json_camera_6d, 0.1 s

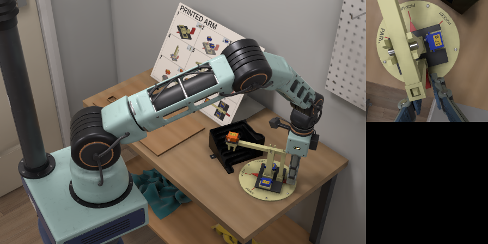R 328 159 1621, -1 76 65, 33 -61 72, 20. Base. Camera 1211, 0 -77 -64
{"arm": {"position": [0.328, 0.159, 1.621], "rotation": [-0.946, -0.216, 0.244, 0.325, -0.608, 0.724], "gripper": 0.020}, "base": [0.000, 0.000, 0.000]}

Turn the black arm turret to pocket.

{"arm": {"position": [0.327, 0.159, 1.621], "rotation": [-0.946, -0.216, 0.243, 0.325, -0.608, 0.724], "gripper": 0.000}, "base": [0.000, 0.000, 0.000]}
